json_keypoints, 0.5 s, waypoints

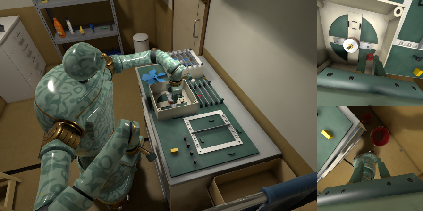R 387 -251 993, 1 -1 -100, -17 -98 0, 38. L 506 178 932, 0 0 -100, 34 -94 0, 21. Base. Camera 544 -548 1659, -12 67 -73, 99 14 -4
{"right": {"points": [386.3, -250.4, 1112.9, 391.9, -222.7, 992.8, 381.9, -279.6, 993.1]}, "left": {"points": [506.6, 178.1, 1052.2, 513.3, 158.3, 932.2, 499.6, 196.8, 932.1]}, "base": [0.0, 0.0, 0.000]}

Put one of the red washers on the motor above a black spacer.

{"right": {"points": [386.5, -250.4, 1112.9, 392.2, -222.7, 992.7, 382.1, -279.6, 993.0]}, "left": {"points": [508.3, 189.1, 1002.8, 515.1, 171.5, 882.9, 501.2, 205.7, 882.7]}, "base": [0.1, -0.1, 0.000]}
